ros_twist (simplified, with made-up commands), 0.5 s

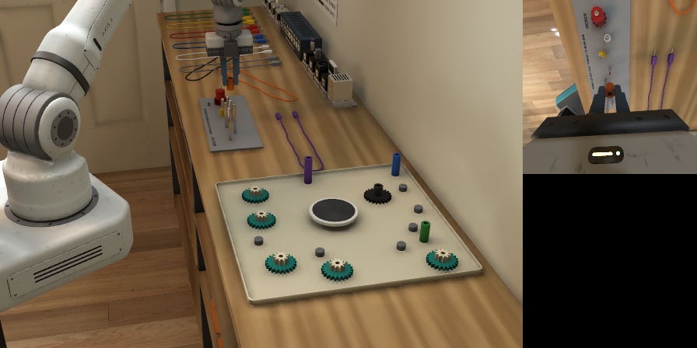R 670 265 130, 0 0 -100, 86 -50 0, 17. Base. Camera -367 -1116 837, 55 67 -49, 77 -64 -1

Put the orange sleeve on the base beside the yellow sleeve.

twist: {linear: {x: 0.015, y: 0.018, z: -0.044}, angular: {x: 0.00, y: 0.00, z: 0.00}}
gripper: {position: 0.009}
cmd_vel: {linear: {x: 0.000, y: 0.000}, angular: {z: 0.000}}
